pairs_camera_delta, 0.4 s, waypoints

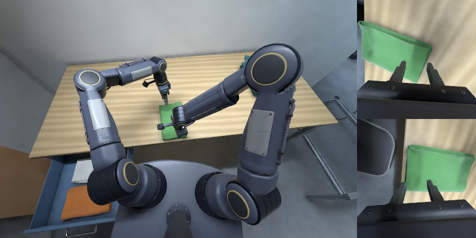R -6 57 731, -8 30 95, -35 -90 26, 49. L -83 -116 830, 8 67 74, -35 -68 65, 49. Base. Head 6 60. Camera 1555, 0 -50 -87

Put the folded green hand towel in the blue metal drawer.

R: position x=-11 y=+11 z=+9 rotation rx=+0.0 ry=+6.9 rz=+11.7 | L: position x=+39 y=-4 z=+17 rotation rx=+0.1 ry=+6.7 rz=+12.2 | base forward=+0 left=+0 turn_left=+0.0 | head pan=+0.1 tilt=+0.0
